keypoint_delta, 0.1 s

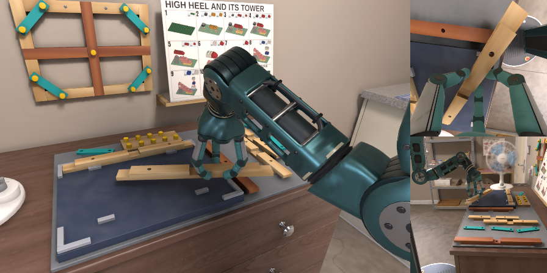R 36 305 465, 0 100 10, 6 10 -99, 32, tips 0 -27 153, 20 12 152, -20 12 153. Base. Camera 386, 1 44 90, 100 -3 0

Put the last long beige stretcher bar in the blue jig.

R477500475489501486499499517t500522490i487492494m511493495 B500500500
